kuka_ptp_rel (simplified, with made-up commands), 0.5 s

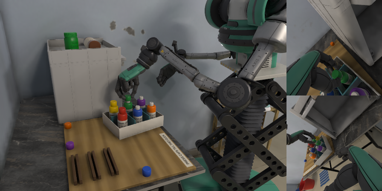R joints -34 17 19 127 90 -61 22, 305 -161 834, -4 98 -20, 93 -3 -37, 96, tips 15 -12 123, 21 106 124, 4 106 125, -13 107 122, -28 104 102. L joints 33 13 -40 105 -2 -92 49, 522 58 823, 1 0 -100, -99 -17 -1, 19, tips 15 -30 124, 23 -64 125, 6 -64 125, -10 -43 56, -22 -41 51. Torso joints 236. Base. Camera 528 879 1146, -8 -93 -37, -100 8 1

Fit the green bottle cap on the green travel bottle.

L: PTP_REL {A1 -0.49, A2 0.14, A3 -0.13, A4 -0.43, A5 -0.25, A6 0.88, A7 0.21}
L: GRIP(23.4)
L: SET_thumb({thumb_x -1.5, thumb_y 14.2, thumb_z 3.1})
L: SET_index({index_x 1.2, index_y -7.7, index_z 0.9})
L: SET_middle({middle_x 0.1, middle_y -7.8, middle_z 1.9})
